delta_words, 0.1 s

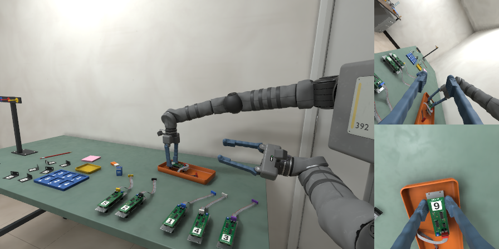R -72 394 979, 5 100 -2, 51 -1 86, 38. L 130 193 593, -91 -9 41, 34 -72 61, 45. Camera 430, 0 18 98, 100 -2 0

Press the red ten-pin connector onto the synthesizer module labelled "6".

R right 0 tipaway 0 open 17 L right 0 tipaway 0
